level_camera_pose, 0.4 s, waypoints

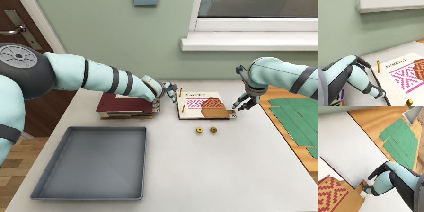R 349 415 341, -38 92 0, 92 38 1, 10, tips 13 24 104, 13 56 105, 5 37 62. L 81 412 411, 62 79 1, 1 0 -100, 48, tips 13 2 105, 12 -81 106, 5 -37 62. Base. Head -2 31. Camera 456, 1 76 65, 100 -1 0
R587604335462592500592538501010t500500500i500500500m500500500 L520603353562579501501500400048t500500500i500500500m500500500 B500500500 E500500

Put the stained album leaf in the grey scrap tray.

R587604335463593500593537501010i499500500 Lm500500499
